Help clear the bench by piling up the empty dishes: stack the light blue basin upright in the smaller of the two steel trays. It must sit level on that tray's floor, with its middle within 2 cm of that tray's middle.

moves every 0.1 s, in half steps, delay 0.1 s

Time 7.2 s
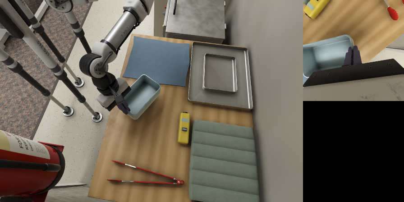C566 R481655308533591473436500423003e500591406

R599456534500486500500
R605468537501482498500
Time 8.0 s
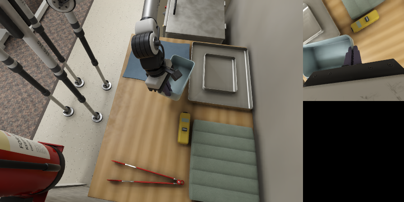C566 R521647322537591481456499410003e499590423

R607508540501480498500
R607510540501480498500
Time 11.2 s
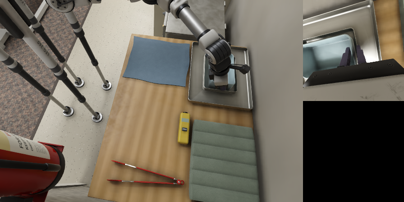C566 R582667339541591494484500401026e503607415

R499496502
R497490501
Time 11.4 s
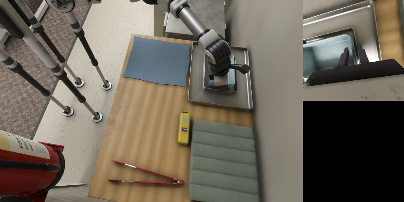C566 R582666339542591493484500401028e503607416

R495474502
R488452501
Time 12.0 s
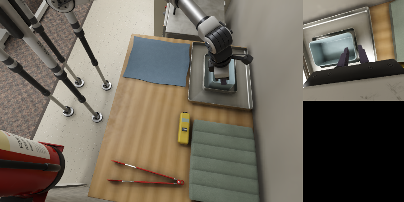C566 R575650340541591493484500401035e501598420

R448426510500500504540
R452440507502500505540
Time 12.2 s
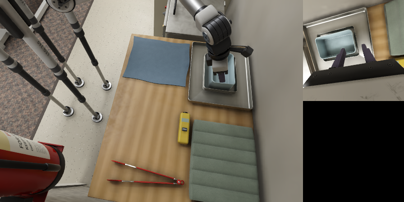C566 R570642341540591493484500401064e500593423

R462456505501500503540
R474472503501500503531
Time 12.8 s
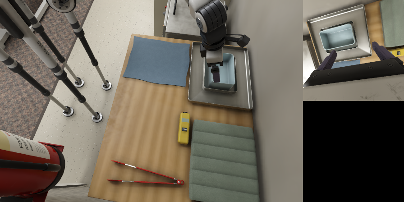C566 R564635342538592494484500401110e499589426

hold
hold
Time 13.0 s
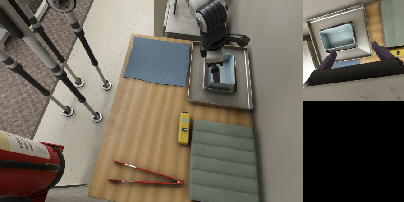C566 R564635342538592494484500401110e499589426

hold
hold
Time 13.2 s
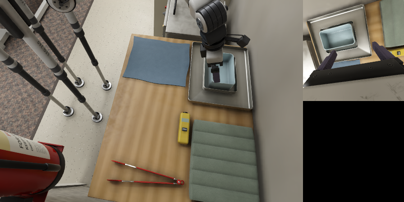C566 R564635342538592494484500401110e499589426

hold
hold
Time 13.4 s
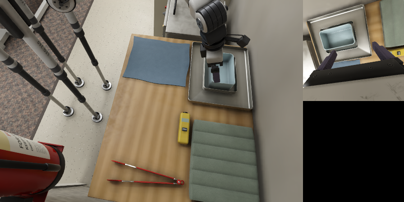C566 R564635342538592494484500401110e499589426

done
